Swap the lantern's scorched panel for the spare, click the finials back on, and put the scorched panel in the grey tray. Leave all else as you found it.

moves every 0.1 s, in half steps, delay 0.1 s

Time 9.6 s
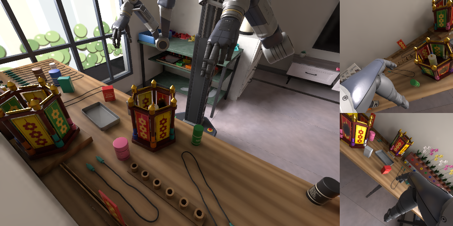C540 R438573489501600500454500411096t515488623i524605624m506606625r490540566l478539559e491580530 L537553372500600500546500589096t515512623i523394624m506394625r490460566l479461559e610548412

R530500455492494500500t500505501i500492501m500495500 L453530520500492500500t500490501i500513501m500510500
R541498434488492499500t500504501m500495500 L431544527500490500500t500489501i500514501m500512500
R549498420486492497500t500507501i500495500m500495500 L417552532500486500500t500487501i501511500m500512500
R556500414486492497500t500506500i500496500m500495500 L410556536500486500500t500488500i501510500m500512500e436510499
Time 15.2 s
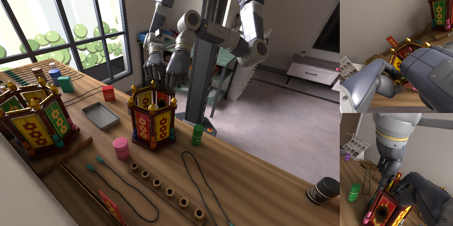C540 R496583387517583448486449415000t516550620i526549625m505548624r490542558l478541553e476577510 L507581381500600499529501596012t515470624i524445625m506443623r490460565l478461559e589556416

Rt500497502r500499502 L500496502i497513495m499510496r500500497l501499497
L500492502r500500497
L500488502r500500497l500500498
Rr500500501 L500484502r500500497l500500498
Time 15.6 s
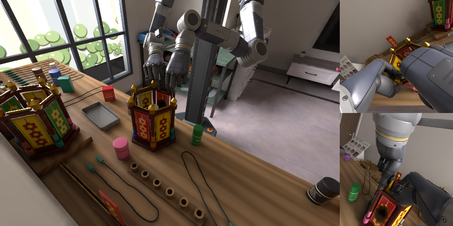C540 R496583387517584448486449415000t516551620i526550625m506549625r490541561l479540556e476577510 L507581382500600500529500596010t515469624i524445625m505443624r490460561l479460555e589556416

L500482502
L502482502i497514494r500499498l500499498
L502488500
L500488500
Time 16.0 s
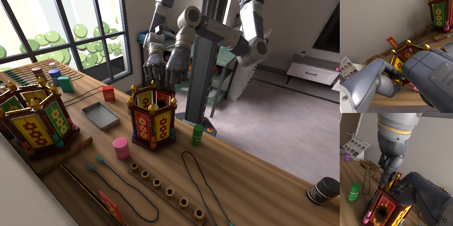C540 R496583388517584448486449415000t516551620i526550626m506549625r490541562l479540556e476577510 L507578382500600500530500596009t515468624i524445626m505443624r490460558l479460553e589555415

L500486500r500499499l500499498
L502486500
Le500490492
Lt504477492r499499499
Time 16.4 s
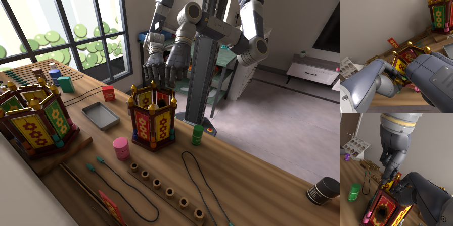C540 R496583388517584448486449415000t516551620i526550626m506549625r490541562l479540556e476577510 L507575382500600500530500596009t514468624i524445625m505443624r490459557l478459551e588554414

hold
L500500500
hold
hold
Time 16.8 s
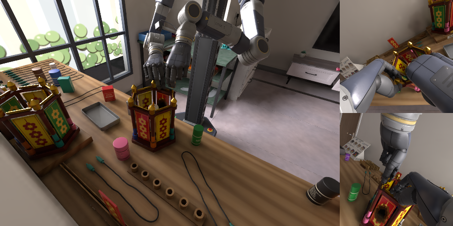C540 R496583388517584448486449415000t516551620i526550626m506549625r490541562l479540556e476577510 L507575382500600500529500596009t515468624i524445625m505443624r490458556l478458551e588553413

L500500498
hold
hold
hold
R504514502t499495502i497495498m500498499l500500501 L510492490500506500500t503480493i497512495m500509496r500499499
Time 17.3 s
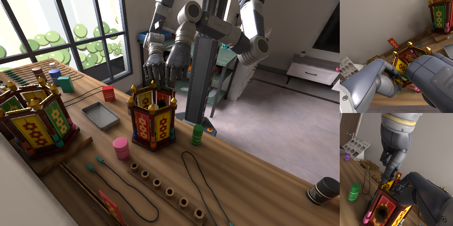C540 R496583388517584448486449415000t516551620i526550626m506549625r490541562l479540556e476577510 L507575382500600500529500596009t515468624i524445625m505443624r490458556l478458551e588553413

R504506502t499491503i498500499m500503499r500500502l500500502 L521488477500514500500t503482494i497511495m500508496
R504496500t499486504i499506500m500508500l500499503 L536504457500526500500t503484495i497511496m500507497
R504486502t499485504i500510501m500509501r500500502 L550528444500534500500t503485495i497510496
R504476502r500500502 L557540438500538500500t503486496m501506497
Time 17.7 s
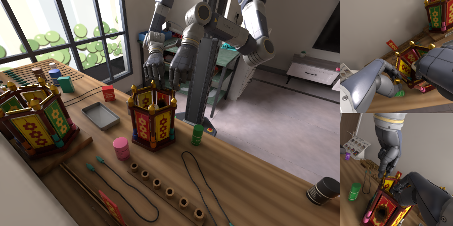C540 R496582387517585449486451414000t516549621i525553626m506551624r490541564l479539558e475576509 L512576375500600500543500590010t515468624i524444626m505443624r490457556l478458550e594553413

R504472504t499489503i499503499l500500501 L557540438500538502500t502486496
R502472504t499495501r500499501 L557540438500538502500t502487496i498510496m500505497e554498510
R498472502t500499500r500499501 L557542436500540500500
R492470500498500500500 L555548436498540500500i498509497m500505498
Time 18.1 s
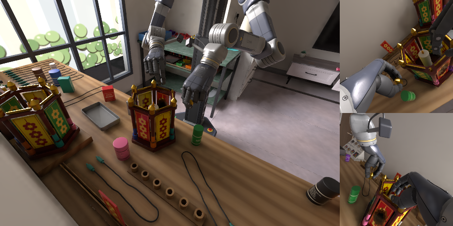C540 R497576388516585449486451414008t515535624i524558625m506558626r490540566l478539560e474575507 L525585361500600501567499575010t515469624i524445625m506444624r490457556l478458550e607555416

R482466499494502500500 L553558438498538500500
R454476498488504501500e482494509 L548574446498534500500
R428490495484504501500e481496523 L542588456498528500500
R418502495482504501500e483498527 L529598469498522500500
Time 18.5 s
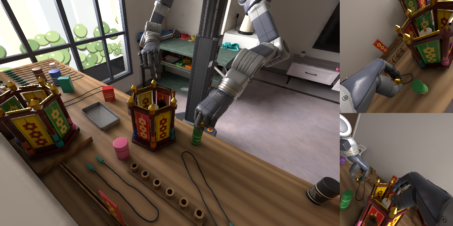C540 R490571386515582444485446417008t515535624i524558625m506558626r490540566l478539560e471574507 L536600347500600501584500554010t515469624i525445626m506443624r490457556l478458550e611554416

R426512495482502499500 L517602483500514500500
R450522498488502499500 L508596494500506500500
R476526501494502500500 L504582500498502500500
R496518502 L502566502
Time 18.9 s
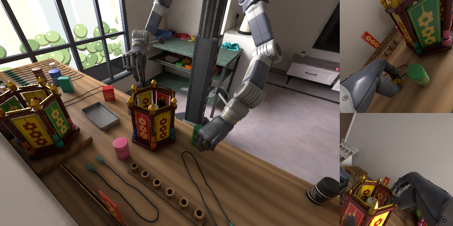C540 R476574385514575436483438423008t515535624i524558625m506558626r490540566l478539560e468574513 L539621343500600501588500547010t515469624i525445626m506443624r490457556l478458550e605556417

L502550502i497509496
R502500502 L500526502
hold
hold
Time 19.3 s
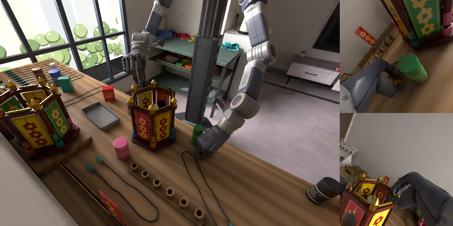C540 R476575385514575435483437424008t515535624i524558625m506558626r490540566l478539560e468574513 L539629343500600500588500547010t515470624i524445625m506444624r490457556l478458550e600558417

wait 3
Rt500504500i500496500m500494499 Lt501493498i499504499m500502499
Lt500499500i500500501m500501500
Rt500504500i500495500m500495500 Lt500501500i500499500m500498500
Rt500504500i500495500m500497500 Lt500502500i500497499m500497500
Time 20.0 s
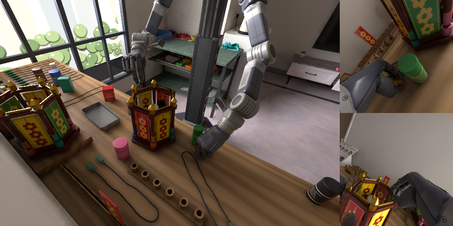C540 R476576385514575435483437424002t515538624i524556625m506553625r490540566l478539560e468574513 L539629343500600500588500547011t515471624i524445626m506444624r490457556l478458550e600558417

Rt500504500 Lt500503500i500496499m500495500
Rt500501500i499499500 Lt500508500i501487500m500490501r500501502l500501501
Rt500506498i499497499m500496499r500500499l501500499 Lt500513500i500485500m500487501r500502506l501502505
Rt501512496i498494498m500494497r500500497l501500497 Lt500514500m500489501r500502506l500501504
